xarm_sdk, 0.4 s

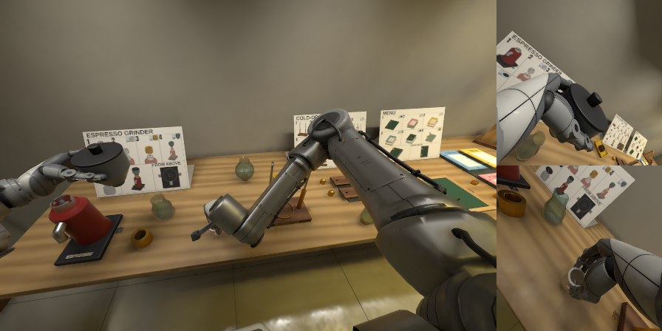R 488 28 56, 0 0 -100, 96 28 0, 36, tips 14 25 134, 26 78 135, 7 77 135, -11 44 66. L 563 281 338, 15 -98 -15, -99 -15 0, 98, tips 9 6 133, 25 -109 135, 7 -107 135, -11 -107 132. Base. Head -13 39. Camera 139 -16 613, 76 -17 -63, -22 -98 0
right.set_servo_cartesian([488.4, 28.3, 56.5, 179.9, -0.1, 106.5])
right.set_gripper_position(294)
right.move_thumb(14.4, 25.1, 134.0)
right.move_index(26.0, 77.6, 135.2)
right.move_middle(6.9, 76.7, 135.1)
right.move_ring(-10.8, 43.7, 65.7)
left.set_servo_cartesian([563.4, 280.5, 337.7, -179.9, -81.6, -81.3])
left.set_gripper_position(802)
left.move_thumb(9.4, 6.0, 133.4)
left.move_index(25.5, -109.0, 134.8)
left.move_middle(6.8, -106.9, 135.4)
left.move_ring(-10.8, -106.7, 132.1)
base.move(0.0, 0.0, 0.0)
head.move(-12.6, 39.1)

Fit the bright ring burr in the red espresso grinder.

right.set_servo_cartesian([494.5, 28.8, 136.9, 179.9, -0.1, 117.6])
right.set_gripper_position(165)
right.move_thumb(17.4, 61.3, 121.1)
right.move_index(24.0, 58.7, 130.3)
right.move_middle(5.7, 58.8, 128.1)
right.move_ring(-10.8, 44.8, 61.8)
left.set_servo_cartesian([563.2, 280.4, 338.1, -179.7, -81.5, -81.5])
left.set_gripper_position(678)
left.move_thumb(5.4, -38.0, 133.4)
left.move_index(23.9, -89.3, 137.9)
left.move_middle(6.0, -88.5, 134.5)
left.move_ring(-9.9, -101.4, 132.6)
